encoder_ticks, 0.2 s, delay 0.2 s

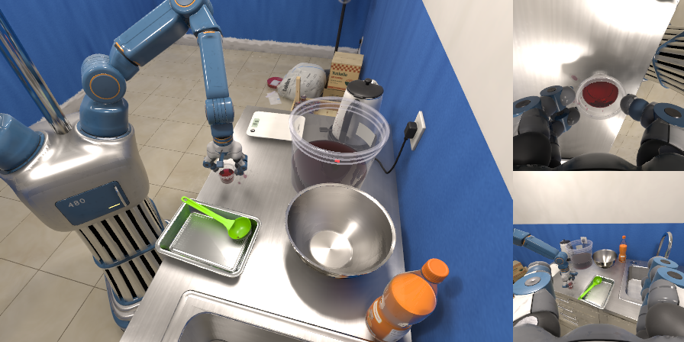R joints -1 -8 -3 130 81 59 -27, 385 -55 477, 39 92 -7, 91 -40 -12, 115, tips 0 -72 116, 15 70 117, -15 70 117. L joints -94 -38 -124 122 -73 48 79, 310 416 56, 0 -1 -100, -50 -86 1, 50, tips 0 37 108, 15 -36 110, -16 -35 110. Torso joints 287. Camera 926 195 701, -62 33 -72, 49 87 -2
2042,1963,2016,3532,2975,2721,1737,115,0,-72,116,15,70,117,-15,70,117,977,1614,640,3439,1215,2598,2946,50,0,37,108,15,-36,110,-16,-35,110,287

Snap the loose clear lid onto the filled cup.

2040,1966,2017,3531,2977,2718,1736,115,0,-72,116,15,70,117,-15,70,117,958,1601,609,3431,1199,2584,2954,34,0,34,108,15,-33,110,-16,-32,109,287
